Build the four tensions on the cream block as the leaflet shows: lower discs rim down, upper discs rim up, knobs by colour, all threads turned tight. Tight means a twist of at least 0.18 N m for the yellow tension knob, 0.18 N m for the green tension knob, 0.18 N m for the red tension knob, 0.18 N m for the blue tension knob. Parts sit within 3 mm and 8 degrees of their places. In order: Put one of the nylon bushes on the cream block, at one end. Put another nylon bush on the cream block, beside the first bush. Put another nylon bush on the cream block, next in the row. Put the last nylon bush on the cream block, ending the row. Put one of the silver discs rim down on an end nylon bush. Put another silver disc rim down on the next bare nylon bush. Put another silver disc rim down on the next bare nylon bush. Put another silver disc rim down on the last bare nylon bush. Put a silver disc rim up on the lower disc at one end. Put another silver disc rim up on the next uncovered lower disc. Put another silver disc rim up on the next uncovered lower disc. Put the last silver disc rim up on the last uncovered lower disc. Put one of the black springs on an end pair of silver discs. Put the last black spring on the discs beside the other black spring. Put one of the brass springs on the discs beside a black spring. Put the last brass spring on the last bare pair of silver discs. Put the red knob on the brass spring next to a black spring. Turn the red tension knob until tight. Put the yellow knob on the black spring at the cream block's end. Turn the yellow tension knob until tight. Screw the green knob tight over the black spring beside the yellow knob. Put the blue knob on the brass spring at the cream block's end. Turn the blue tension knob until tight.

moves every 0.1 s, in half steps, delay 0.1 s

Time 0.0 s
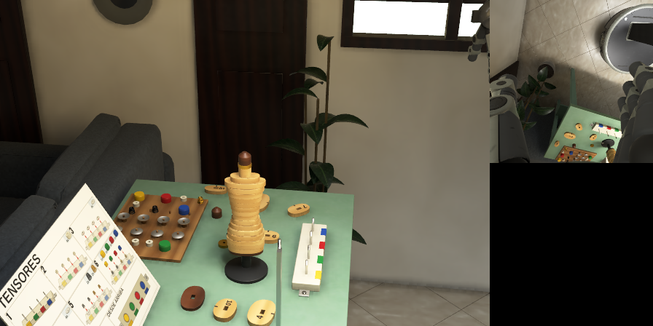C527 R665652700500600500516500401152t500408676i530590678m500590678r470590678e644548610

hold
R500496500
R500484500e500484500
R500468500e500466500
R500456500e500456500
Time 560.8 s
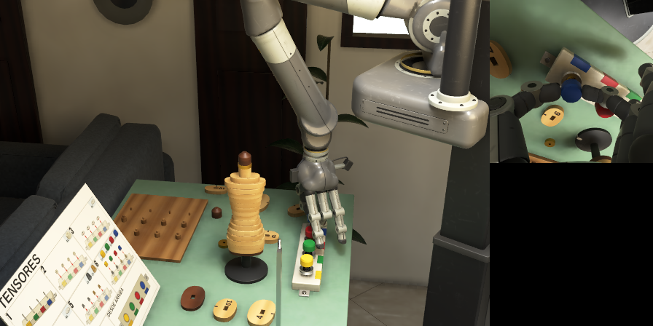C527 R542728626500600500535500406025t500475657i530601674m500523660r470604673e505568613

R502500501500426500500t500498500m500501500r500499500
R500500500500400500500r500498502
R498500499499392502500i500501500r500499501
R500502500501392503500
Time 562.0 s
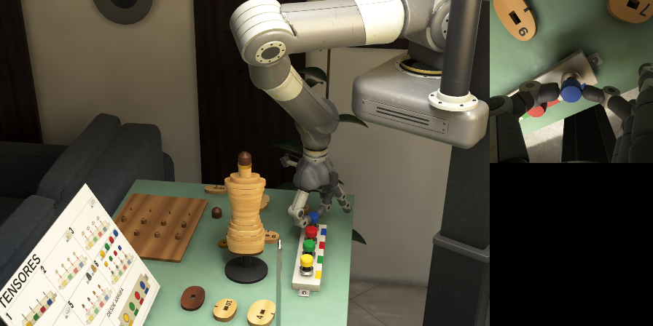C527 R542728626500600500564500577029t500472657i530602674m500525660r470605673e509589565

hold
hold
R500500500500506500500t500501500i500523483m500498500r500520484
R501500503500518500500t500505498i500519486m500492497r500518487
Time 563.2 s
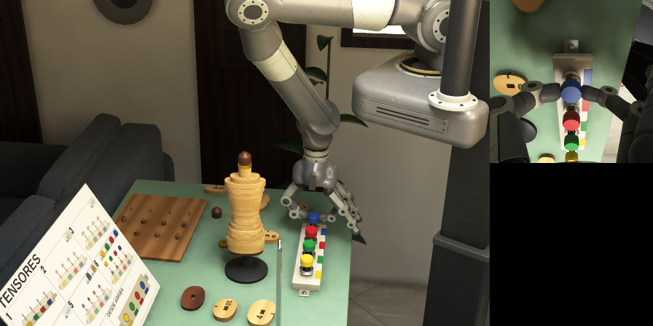C527 R542728626500600500595500468023t500475657i530608670m500522659r470608670e503576590

R501498503498606499500t500504499i500492504m500494498r500492505
R501500503498598499500i500495502r500495503
R501500503500560500500i500497501m500494498
R501500503500520500500t500503499i500496501
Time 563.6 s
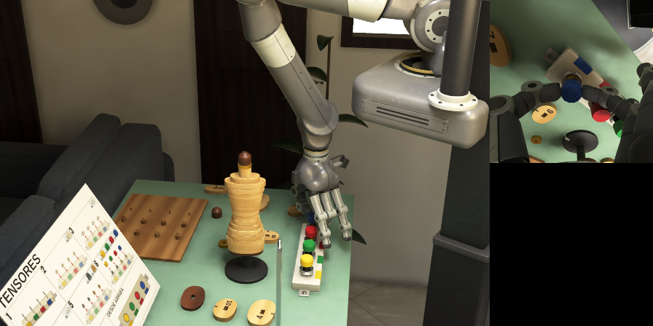C527 R542728626500600500542500409024t500475657i530598675m500523660r470599675e504570609

hold
Ri500497501
Rt500502499m500495498
R502500501500494500500t500501500i500501500m500498500
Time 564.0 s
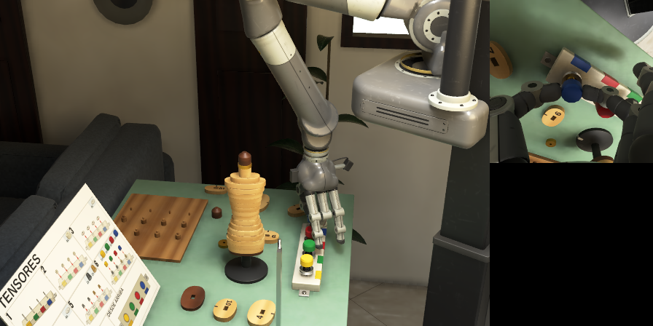C527 R542728626500600500533500406024t500475657i530594676m500523660r470599675e505569611

R502500501500480500500t500499500m500501500
R502500501500444500500t500498500m500502500
R500500500500410500500
R498500499500394500500
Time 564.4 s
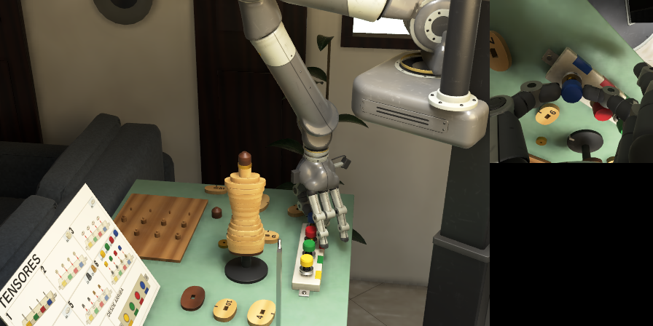C527 R542728626500600500552500415027t500474658i530596676m500525660r470599675e504570606

R500500500500392500500t500499500
R500500500500394500500
R500500500499394502500
R500502500501394503500
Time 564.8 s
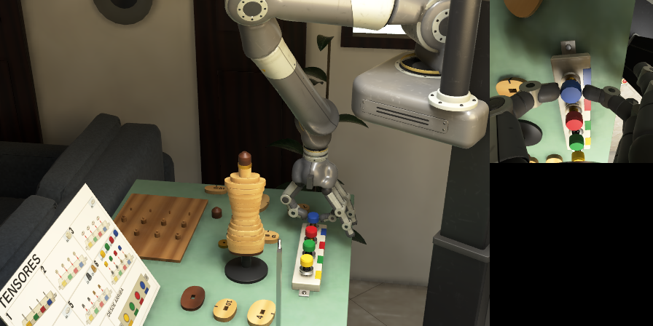C527 R542728626500600500598499480029t500473658i530596676m500525660r470599675e504577587

R500502500501394503500
R501500498500392500500
R502500501500400500500
R502500501501440503500
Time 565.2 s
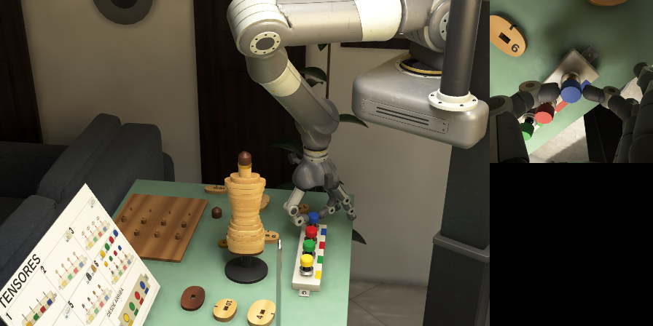C527 R542728626500600500580500560029t500472658i530596676m500525660r470599675e507587568

hold
R502500501500500500500
hold
Rt500501499
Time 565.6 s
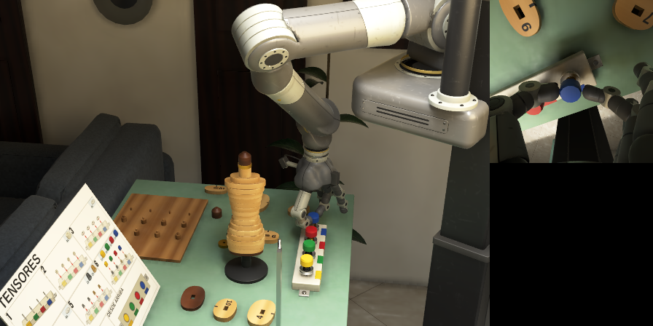C527 R542728626500600500562500579030t500472658i530596676m500525660r470599675e509591563

Rt500501500i500529481m500497500r500526482
R500500500500506500500t500504499i500527483m500495498r500524483
R499500502500518500500t500508497i500517489m500488495r500514490
R499500502500552500500t500512495i500495503m500483491r500499500
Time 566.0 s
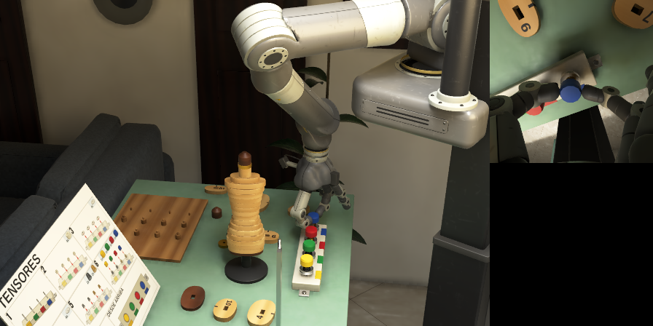C527 R542728626500600500563500577027t500473658i530615664m500524660r470617664e509590563

R500500500500588500500i500492506m500485493r500495504
R499498502500606500500t500510496i500492505r500497502
R499498502500608500500i500492505m500487495r500498502
R499498502500606500500t500508497i500492505m500488495r500498501
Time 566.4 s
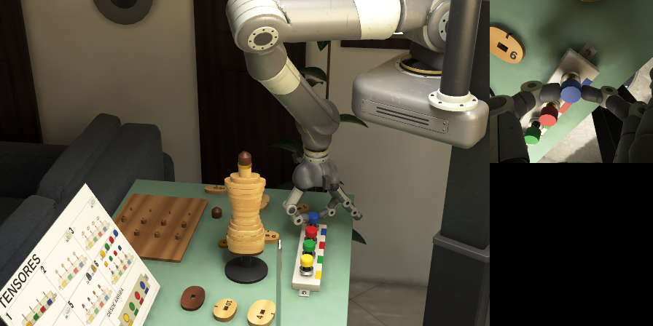C527 R542729626500600500596500529024t500475657i530612667m500522659r470611668e506583575

R499498502498606499500t500507497i500492505m500490496r500499500
R501500503498608499500t500506497i500492504m500491496r500499501
R501500503500608500500t500505498i500491504m500492497r500495503
R499498502500606500500t500504498i500492504m500493497r500494503
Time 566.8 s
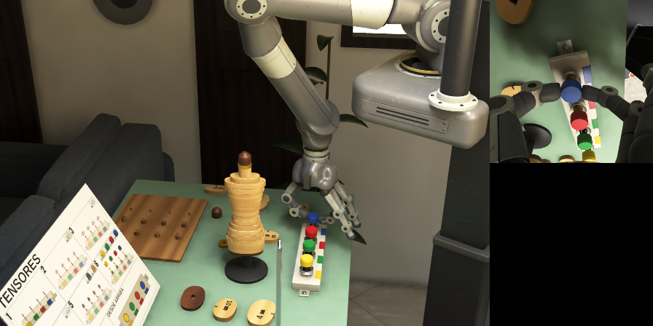C527 R542729626500600500586500449024t500475657i530602672m500522659r470608670e503575594

R499500502498600499500m500494498r500497502
R501500503498562499500r500497501
Rt500503499r500496502
Rt500504499m500492497r500498501
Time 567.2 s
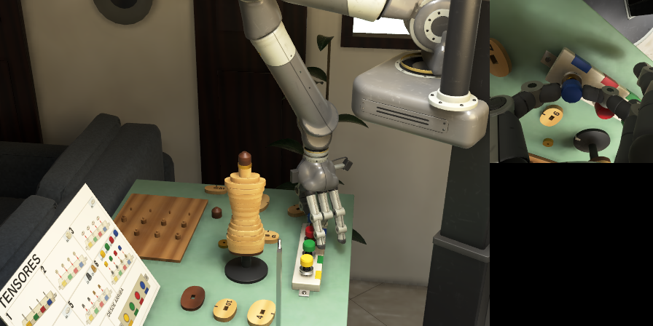C527 R542729626500600500534500406025t500475657i530595676m500524660r470604672e504569610

Rr500496502
Rt500503499m500494498r500498501
R500500500500494500500t500501499m500498499r500499500
R500500500500482500500t500499500m500501500r500501499
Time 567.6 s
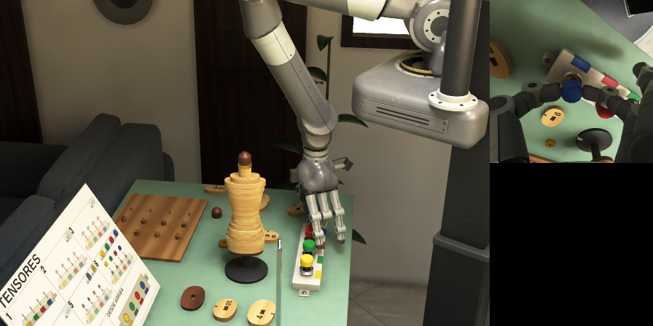C527 R542728626500600500534500406025t500475658i530595676m500523660r470599675e504569610

R499500502500446500500t500498500m500502500r500502499
R499500502500410500500
R500500500499394502500
R501500498499392502500
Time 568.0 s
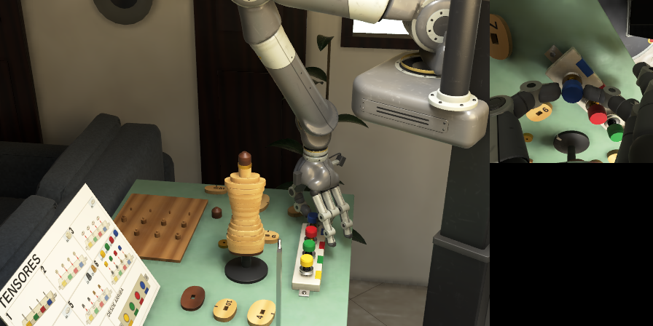C527 R542728626500600500568499426029t500474658i530595676m500526660r470601674e504572601

R500500500502394501500
R500500500502394501500
R501500498499394502500
R500500500499394502500
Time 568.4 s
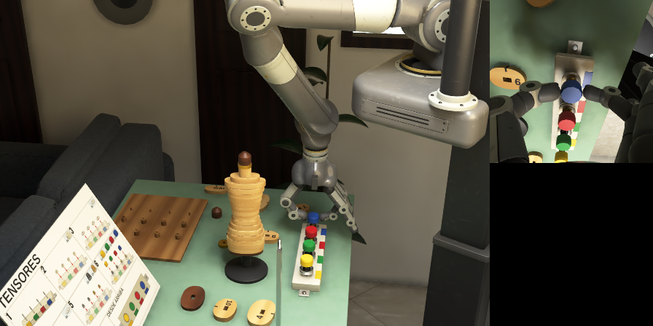C527 R542728626500600500600500501029t500473658i530595676m500526660r470601674e504580581

R502502501502392501500
R502502501502400501500
R503500499499440502500
R500500500499482502500
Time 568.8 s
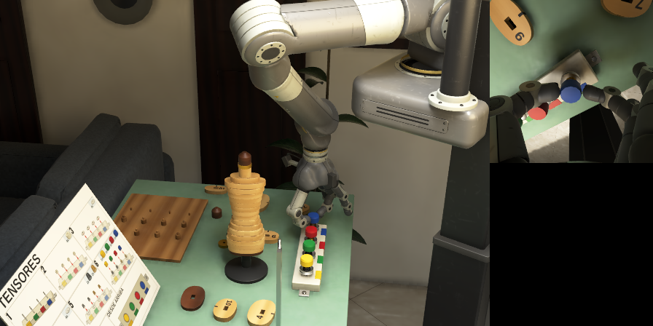C527 R542728626500600500568500573029t500473658i530595676m500526660r470601674e509590564

hold
hold
R502498501500506500500t500501500i500530481m500496500r500524483
R502498501500518500500t500504499i500529482m500496498r500522484
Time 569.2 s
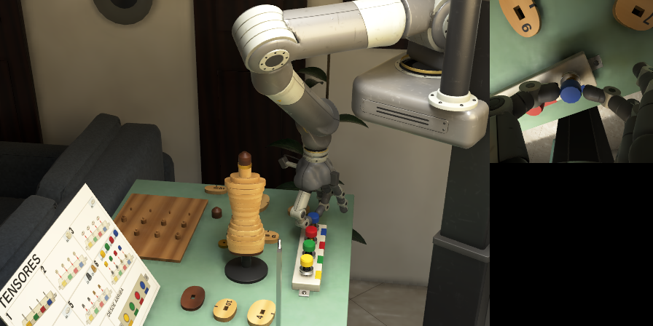C527 R542729626500600500562500579029t500473658i530595676m500526660r470601674e510591562

R502500501500554500500t500508497i500518488m500490495r500513491
R502500501500590500500t500510496i500498501m500487494r500495503
R499500502498606499500i500492506r500492506
R501498503498608499500t500510496i500492506m500488495r500492506
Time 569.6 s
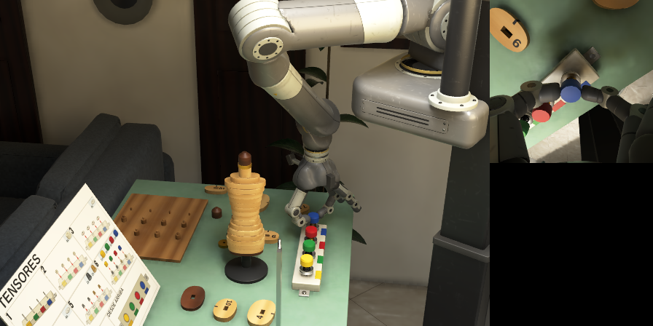C527 R542729626499600500587500548024t500474657i530618663m500522659r470618662e507586570

R502498501500606500500i500492505r500492505
R502498501501606498500t500508497i500492505m500489496r500492505
R501498503499606497500t500507497i500492505m500491496r500492505
R501498503498606499500t500506497i500492505m500492497r500492505
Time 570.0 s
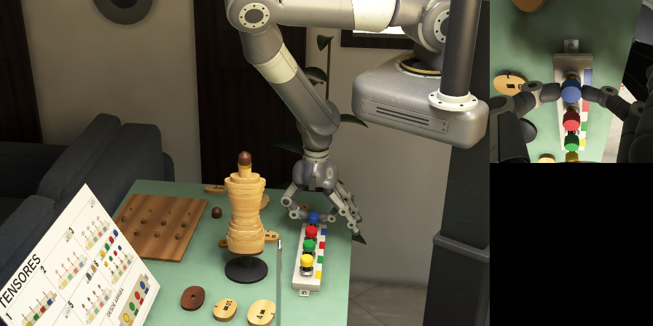C527 R542729626500600500595501468023t500475658i530608669m500522659r470608669e504577588

R501500503500608500500t500505498i500492505m500493497r500492504
R502500501500600500500i500494503m500494497r500492504
R502498501498560499500m500494498
R502498501498520499500r500496502
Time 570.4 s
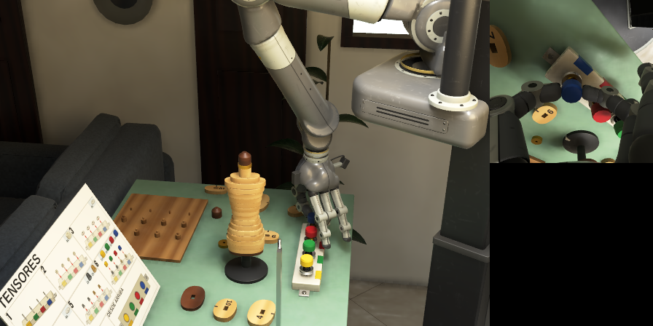C527 R542729626499600501542501409024t500475657i530599675m500523659r470599674e504570606

Rt500504498i500497501
Ri500497501
R502500501500496500500t500503499i500498501m500495498
R502500501500492500500t500501500i500501500m500498500r500501500
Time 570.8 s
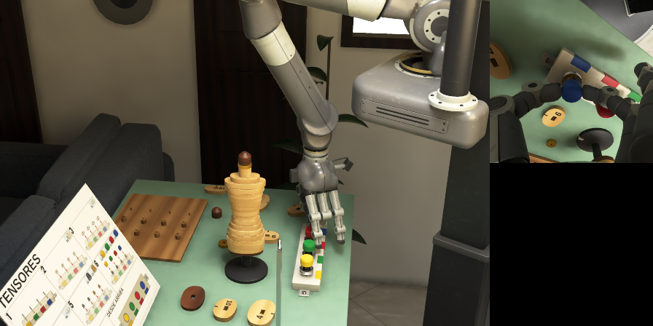C527 R542728626500600500533500405024t500475658i530596676m500523660r470595676e504569610

R502500501500480500500t500499500i500502499m500501500
R502500501500444500500t500498500i500502499m500502500
R500500500500408500500
R498500499499394502500
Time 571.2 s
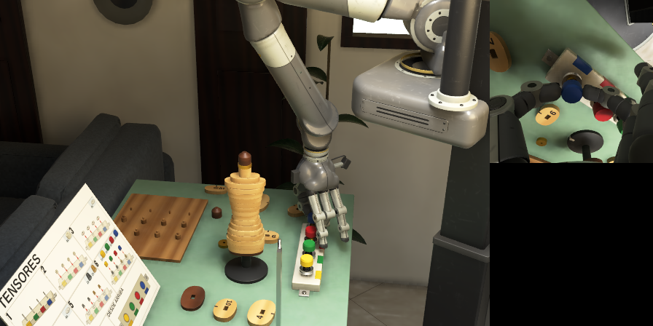C527 R542728626500600500552500414027t500474658i530597675m500525660r470596676e504571605

R498500499499392502500
R500500500502392501500
R500500500502394501500
R501500498501394503500
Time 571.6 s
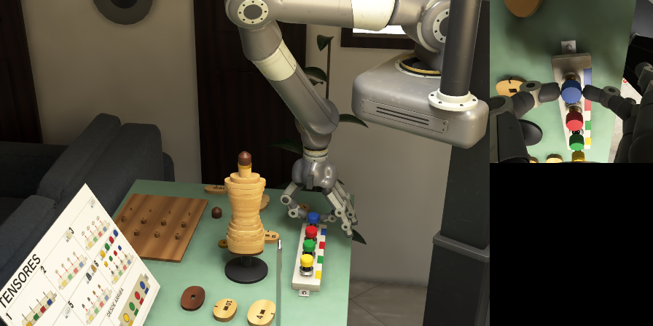C527 R542728626500600500598500481029t500473658i530597675m500525660r470596676e504578585

R500500500499394502500t500500499
R502500501500394500500
R502500501502400501500
R500500500501440503500
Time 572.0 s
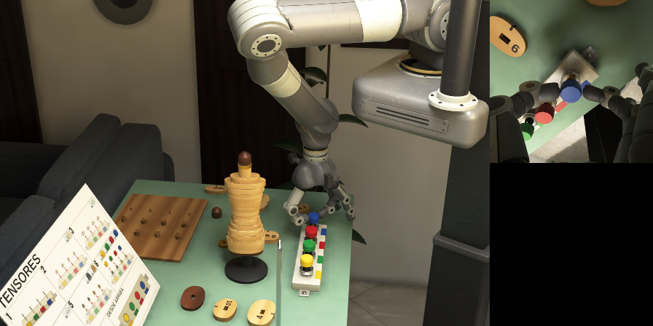C527 R542728626500600500581500559029t500473657i530597675m500525660r470596676e508588567

R503500499499482502500
hold
hold
R500500500500506500500t500500501i500527482m500497500r500528481
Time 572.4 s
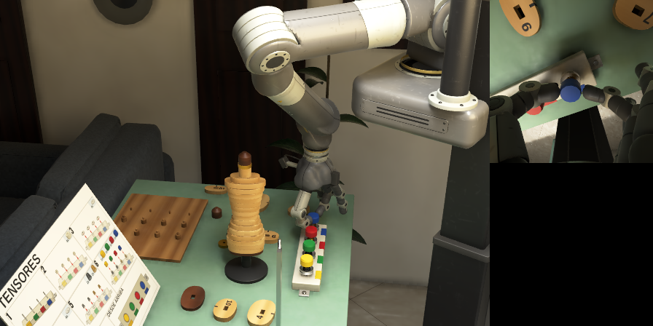C527 R542728626499600500562501579029t500472657i530597675m500525660r470596676e510592562

R499502502500518500500t500503499i500525483m500495498r500527483
R499502502500554500500t500508497i500516490m500488494r500517489
R500500500500590500500t500512495i500495504m500483491r500496503
R500500500500604500500i500492506m500485493r500492506
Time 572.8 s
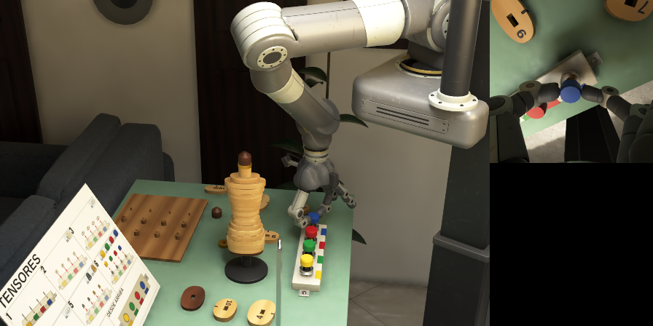C527 R542729626499600500576500565026t500473657i530620661m500522659r470621660e508589566

R500498500498606499500i500492506r500495504
R499498502498608499500t500509497i500492505m500486495r500499500
R499498502500608500500t500508497i500492505m500488495
R499498502501606498500t500507497i500492505m500489496r500499500
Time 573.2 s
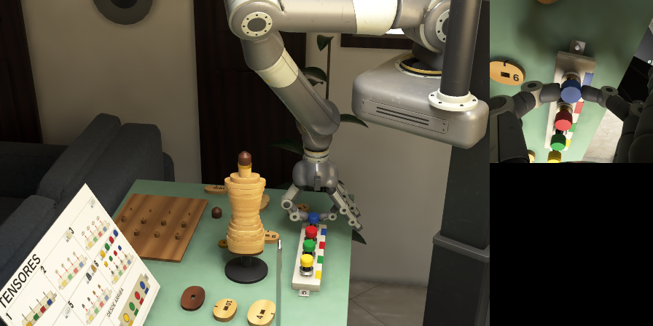C527 R542729626499600500599501488023t500475657i530611668m500522659r470609670e504580583

R499500502498606499500t500506497i500492504m500490496
R499500502498608499500t500505498i500494503m500492497
R499500502498600499500t500504498i500495502m500493497
R499498502500560500500i500495502m500493498
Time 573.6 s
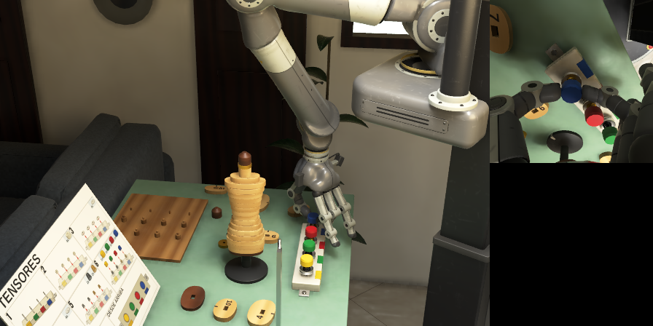C527 R542729626500600500558500418024t500475657i530601674m500523659r470602674e504572602

Rt500503499i500495502m500493498
R500500500500502500500m500492497
hold
R501500503498498499500t500503499m500494498r500505497
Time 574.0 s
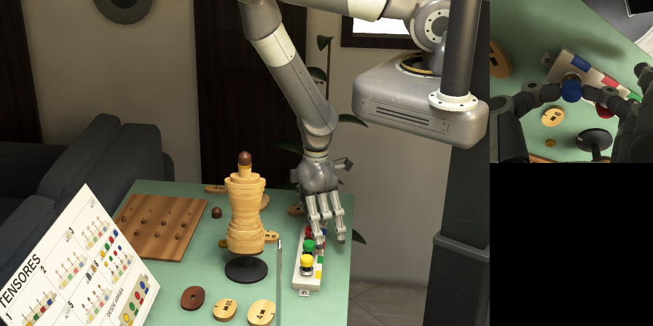C527 R542729626500600500533500406025t500475657i530596676m500523660r470602674e504570609

R499500502500494500500t500501499i500501500m500498499r500502499
R499500502500482500500t500499500m500501500r500501500
R500500500500446500500t500498500m500502500
R500500500500410500500t500498500
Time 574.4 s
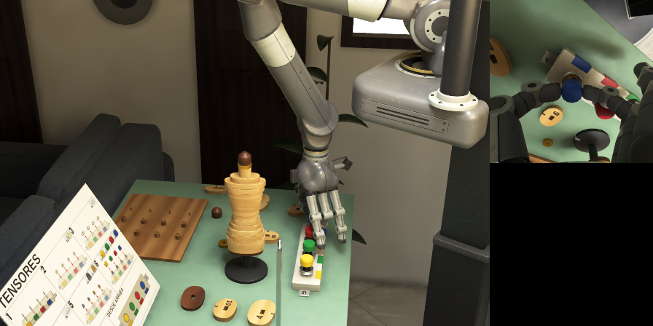C527 R542728626500600500539500408026t500475657i530596676m500524660r470603674e504570608

R502500501500394500500r500499501
R500500500502392501500i500505497r500503498
R500502500502394501500r500504498
R501500498499394502500
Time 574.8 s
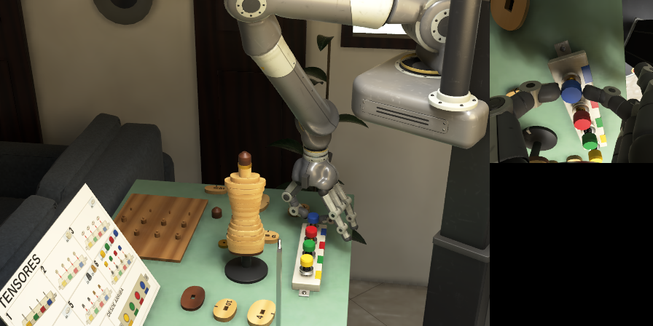C527 R542729626500600500592500461029t500473657i530597675m500526660r470603674e503576589

R500500500499394502500
R500500500502394501500
R500500500502394501500
R502500501499400502500
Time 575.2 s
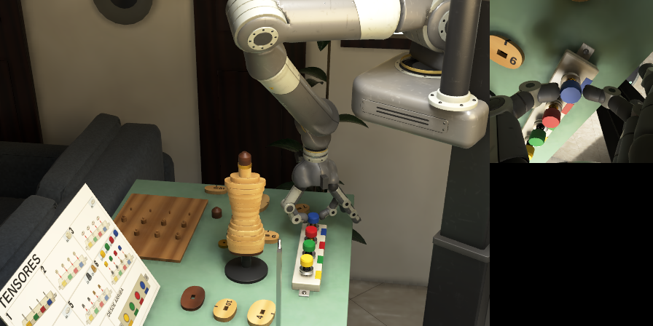C527 R542729626500600500591500541029t500473657i530601673m500526660r470606672e507586570

R502500501499440502500
R502500501500480500500
hold
hold
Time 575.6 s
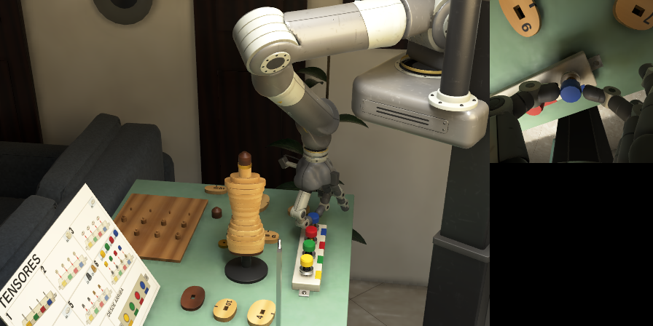C527 R542728626500600500561500579030t500472658i530601673m500526660r470606671e510592561

R500500500500508500500i500523484m500496500r500516488
R500500500500520500500t500503499i500522486m500495498r500517487
R500500500500554500500t500508497i500513492m500488495r500512491
R502500501500590500500t500511495i500494505m500484492r500499500
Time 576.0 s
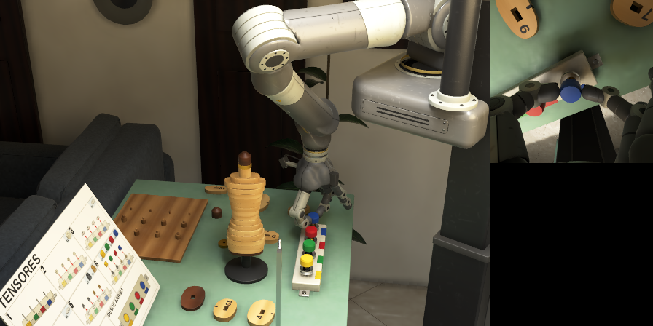C527 R542729626500600500567500575027t500472657i530617663m500523660r470617664e509591563

R500500500500604500500t500510496i500492506m500486493r500492506
R500500500500606500500t500510496i500492506m500486494r500492506
R500498500500608500500t500509497i500492505m500488495r500492505
R499498502500608500500t500508497i500492505m500489495r500492505
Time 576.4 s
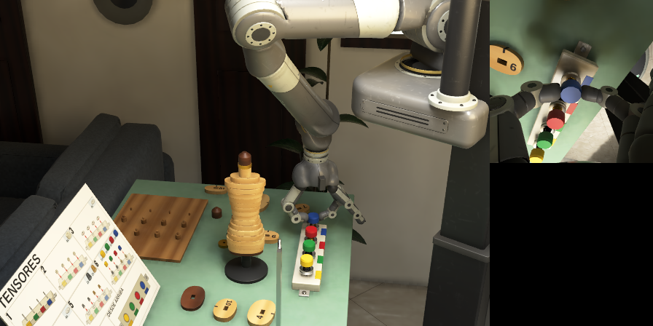C527 R542729626500600500600500509023t500475657i530613666m500521659r470614666e505582577

R499500502498606499500t500507498i500492505m500490496r500492505
R500500500498606499500t500505498i500492505m500492497r500492505
R499500502498606499500t500504498i500492504m500493497r500492505
R499500502498598499500t500504499i500495503m500494498r500493504
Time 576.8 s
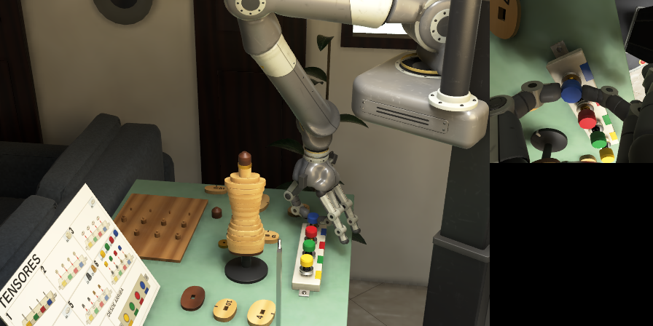C527 R542729626499600500573501432023t500475657i530604672m500522659r470605671e503574596

R499500502501560498500t500503499i500497501m500494498
R500500500501520498500i500497501m500494498
R500500500i500498501
Ri500497501r500499500
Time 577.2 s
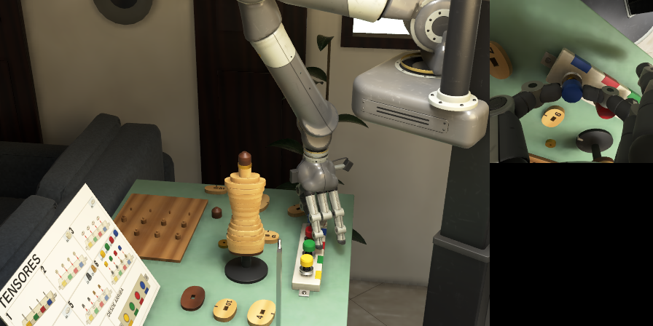C527 R542729626500600500533500406024t500475657i530598675m500523660r470599675e504570607

Rt500502499m500495498
R500500500500494500500t500501500i500499500m500498500
R500500500500482500500t500499500i500502499m500501500r500501500
R500500500500446500500t500498500m500502500
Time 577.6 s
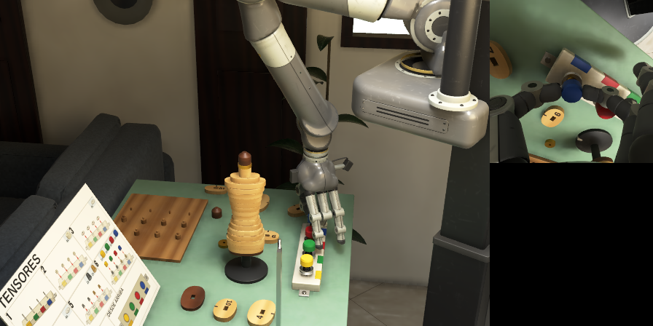C527 R542729626500600500535500406025t500475658i530595676m500523660r470597675e504570607

R500502500500410500500t500498500
R500502500500394500500
R500500500500392500500
R500500500499394502500
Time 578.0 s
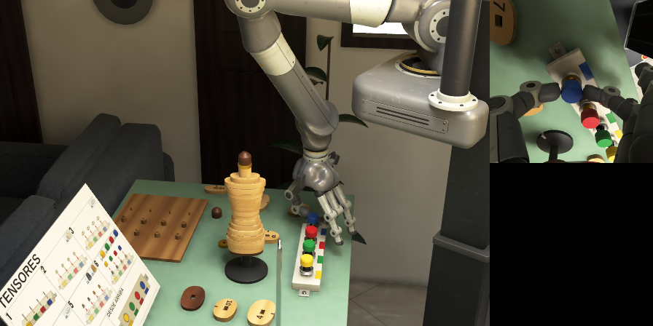C527 R542729626500600500582500442029t500473658i530597675m500526660r470599675e503575593

R500500500499394502500
R500500500502394501500
R500500500502394501500
R502500501499392502500
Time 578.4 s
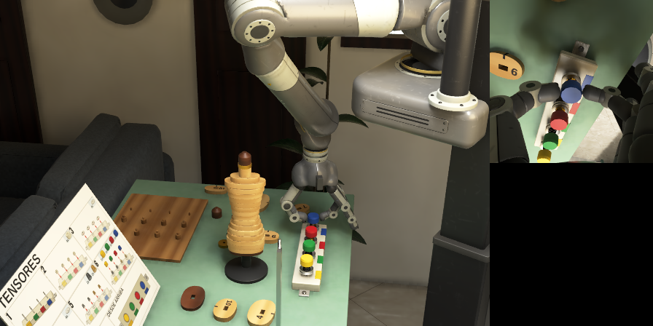C527 R542729626500600500598500521029t500473658i530597675m500525660r470599675e506584574

R502500501499400502500
R502500501500440500500
R502500501500482500500
hold
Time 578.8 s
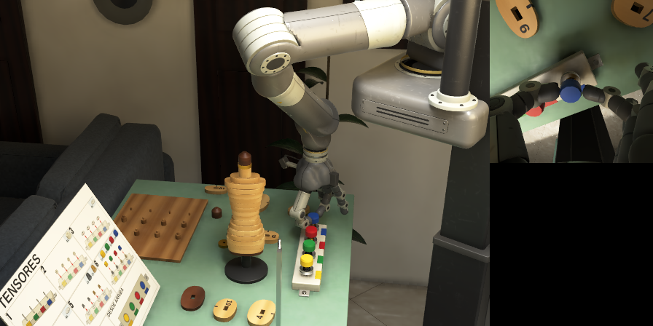C527 R542729626500600500562500578029t500472658i530597675m500525660r470599675e510593561

hold
R500500500500506500500t500501500i500528482m500497500r500526482
R500498500500518500500t500504499i500526483m500495499r500525483
R500498500500554500500t500508497i500516490m500489495r500515490
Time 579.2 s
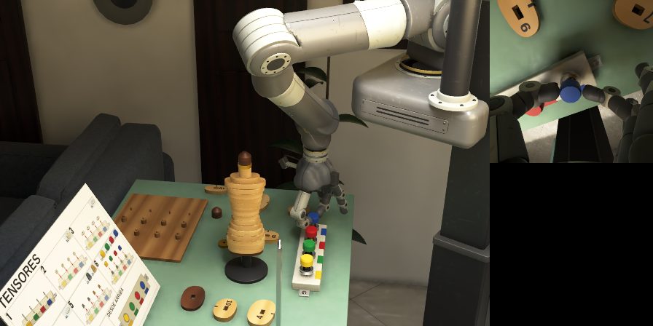C527 R542729626500600500563500578029t500472658i530602673m500525660r470603673e510592561

R499500502500590500500t500511495i500495503m500485492r500499500
R501500503500604500500t500510496i500492506m500487493r500493506
R502498501500606500500i500492506m500488495r500492506
R502498501500608500500i500492505m500489495r500492505
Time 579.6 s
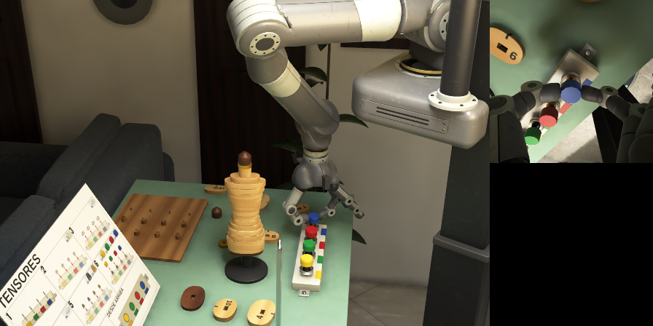C527 R542729626500600500596500529023t500475657i530614665m500522659r470616664e506585572

R501498503500608500500t500508497i500492505m500490496r500492505
R501498503498606499500t500507497i500492505m500491496r500493505
R502498501498606499500t500506498i500492505m500492497r500492505
R499500502499606497500t500505498i500492504m500493497
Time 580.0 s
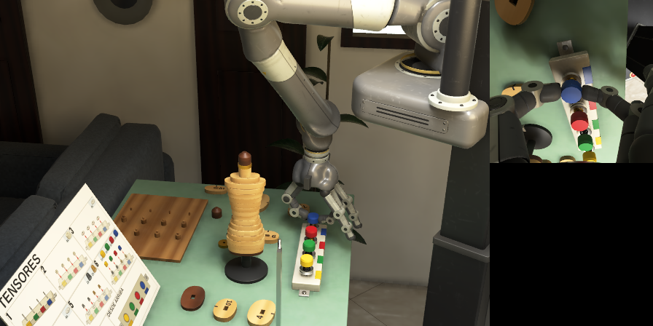C527 R542729626499600500586501449023t500475657i530606671m500522659r470607670e503576591

R499498502499600497500t500504498m500494497r500499500
R500498500500560500500m500494498r500499500
R500500500500520500500t500503499i500496502r500499500
Rm500492497r500496502
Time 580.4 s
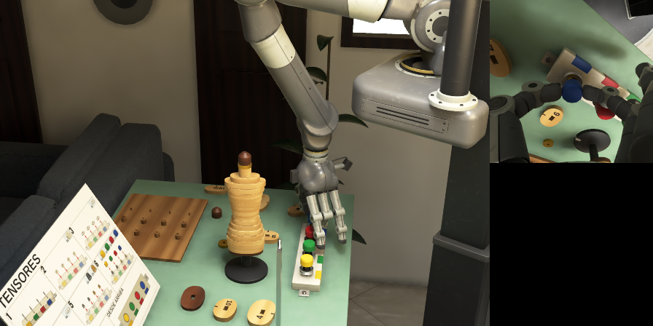C527 R542729626500600500535500406024t500476657i530598675m500524660r470602673e504571606

Rr500496502
Ri500499500m500494498
R500500500500492500500t500501499i500501499m500498499r500501500
R500500500500480500500t500499500i500502499m500501500r500502499
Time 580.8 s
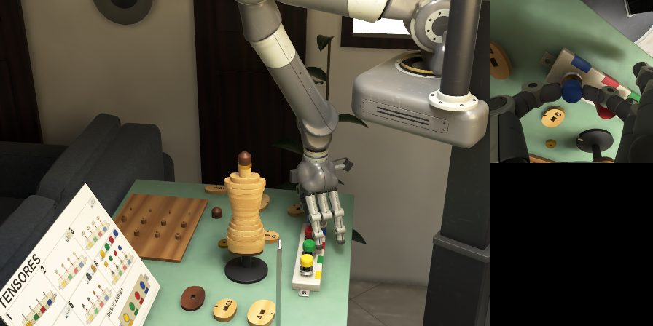C527 R542729626500600500533500406024t500475658i530594677m500523660r470598675e504570607

R500500500500446500500t500498500m500502500
R502500501500412500500
R500500500500396500500
R500500500500392500500
